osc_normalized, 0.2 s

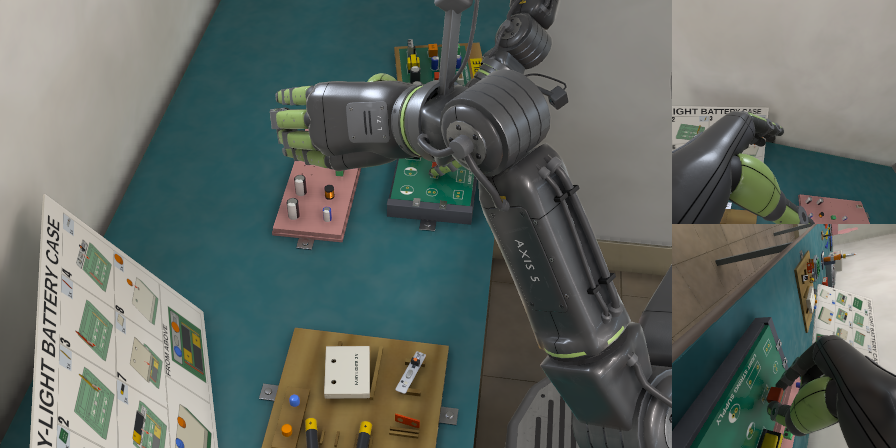R 412 -98 48, 64 5 -77, -3 100 3, 7, tips 15 30 124, 16 58 126, 7 45 63, -11 43 56, -22 42 50. L 467 282 463, 22 -81 -55, -96 -27 1, 96, tips 15 12 123, 21 -106 124, 4 -106 125, -13 -107 122, -28 -104 102. Base. Camera 310 992 1022, 17 -69 -71, -98 -19 -5

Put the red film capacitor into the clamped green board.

[-0.001, 0.001, -0.015, 0.000, 0.000, 0.000, 1.00, 0.000, 0.000, 0.000, 0.000, 0.000, 0.000, 0.000, 0.000, 0.000, 0.000, 0.000, 0.000, 0.000, 0.000, 0.000, 0.000, 0.000, 0.000, 0.000, 0.000, 0.000, -1.00, 0.000, 0.000, 0.000, 0.000, 0.000, 0.000, 0.000, 0.000, 0.000, 0.000, 0.000, 0.000, 0.000, 0.000, 0.000, 0.000, 0.000, 0.000]
